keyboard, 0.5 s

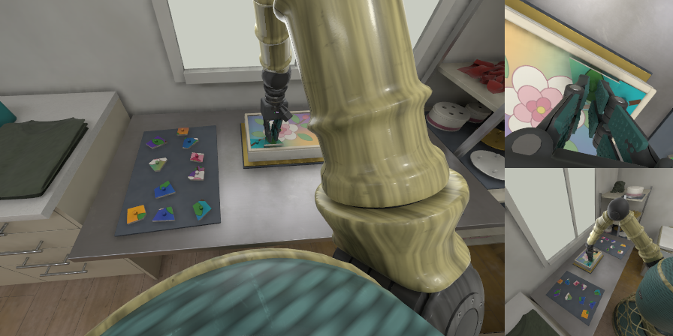R 72 536 618, 0 100 0, -96 0 -27, 12. Base. Head -32 50. Camera 1430, 0 77 64, 100 0 0

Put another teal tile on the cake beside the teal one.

> d2 f1 x3
